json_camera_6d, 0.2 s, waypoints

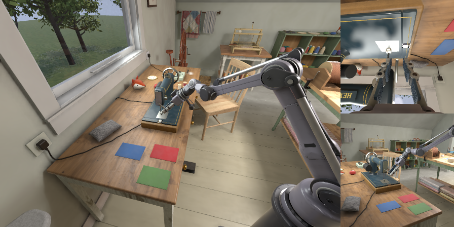R -23 -28 863, -61 48 63, -32 59 -75, 30. Camera 640, 0 -79 -61
{"arm": {"position": [-0.023, -0.028, 0.863], "rotation": [0.729, 0.654, 0.202, -0.318, 0.585, -0.746], "gripper": 0.030}}

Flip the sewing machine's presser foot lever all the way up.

{"arm": {"position": [-0.022, -0.028, 0.863], "rotation": [0.730, 0.653, 0.202, -0.318, 0.585, -0.746], "gripper": 0.000}}
